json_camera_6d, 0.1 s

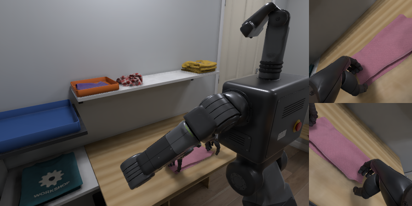R 367 304 1091, 6 94 34, -60 -24 77, 44, tips 15 17 125, 21 76 126, 4 76 125, -13 77 122, -28 78 109. L 121 364 984, 6 94 34, 43 28 -86, 43, tips 15 -18 124, 21 -76 126, 4 -76 125, -13 -77 122, -28 -78 109. Base. Camera 1493, -5 -94 -35
{"right": {"position": [0.367, 0.304, 1.091], "rotation": [-0.801, 0.243, -0.548, -0.596, -0.238, 0.767], "gripper": 0.044, "thumb": [0.015, 0.017, 0.125], "index": [0.021, 0.076, 0.126], "middle": [0.004, 0.076, 0.125], "ring": [-0.013, 0.077, 0.122], "little": [-0.028, 0.078, 0.109]}, "left": {"position": [0.121, 0.364, 0.984], "rotation": [0.902, -0.192, 0.387, 0.429, 0.281, -0.859], "gripper": 0.043, "thumb": [0.015, -0.018, 0.124], "index": [0.021, -0.076, 0.126], "middle": [0.004, -0.076, 0.125], "ring": [-0.013, -0.077, 0.122], "little": [-0.028, -0.078, 0.109]}, "base": [0.000, 0.000, 0.000]}

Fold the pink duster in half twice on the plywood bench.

{"right": {"position": [0.370, 0.308, 1.089], "rotation": [-0.801, 0.243, -0.548, -0.596, -0.238, 0.767], "gripper": 0.044, "thumb": [0.015, 0.017, 0.125], "index": [0.021, 0.076, 0.125], "middle": [0.004, 0.076, 0.126], "ring": [-0.013, 0.077, 0.121], "little": [-0.028, 0.078, 0.109]}, "left": {"position": [0.125, 0.366, 0.977], "rotation": [0.902, -0.192, 0.387, 0.429, 0.281, -0.859], "gripper": 0.043, "thumb": [0.015, -0.017, 0.124], "index": [0.021, -0.076, 0.126], "middle": [0.004, -0.076, 0.125], "ring": [-0.013, -0.077, 0.122], "little": [-0.028, -0.078, 0.109]}, "base": [0.000, 0.000, 0.000]}
